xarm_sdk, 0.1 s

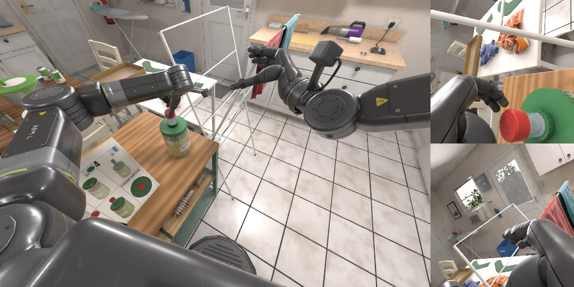R 452 68 531, 25 93 -27, 93 -15 33, 96, tips 15 -12 123, 21 106 124, 4 106 125, -13 107 122, -28 104 102. L 526 372 277, -21 37 -91, -87 -49 0, 54, tips 15 -13 124, 24 -81 125, 7 -82 125, -10 -41 60, -21 -40 53. Base. Camera 66 24 703, 61 19 -77, 29 -96 0
right.set_servo_cartesian([452.1, 67.6, 530.6, 129.8, -64.8, 128.1])
right.set_gripper_position(850)
right.move_thumb(14.9, -12.0, 123.1)
right.move_index(21.1, 105.6, 124.2)
right.move_middle(3.9, 106.3, 125.3)
right.move_ring(-12.5, 106.7, 121.6)
right.move_little(-28.1, 104.4, 102.2)
left.set_servo_cartesian([526.1, 372.2, 277.2, -179.9, 24.9, -60.6])
left.set_gripper_position(474)
left.move_thumb(14.5, -12.6, 124.4)
left.move_index(24.0, -80.8, 125.5)
left.move_middle(6.8, -81.5, 125.4)
left.move_ring(-10.4, -41.0, 59.7)
left.move_little(-21.4, -39.8, 53.4)
base.move(0.0, 0.0, 0.0)

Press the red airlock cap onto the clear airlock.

right.set_servo_cartesian([452.0, 67.5, 530.6, 129.6, -64.8, 128.2])
left.set_servo_cartesian([516.7, 353.5, 302.2, -179.9, 25.0, -60.6])
left.set_gripper_position(486)
left.move_thumb(14.6, -11.4, 124.4)
left.move_index(24.0, -81.5, 125.5)
left.move_middle(6.8, -82.1, 125.4)
left.move_ring(-10.5, -41.1, 61.8)
left.move_little(-20.9, -39.3, 56.4)
base.move(0.0, 0.1, 0.0)
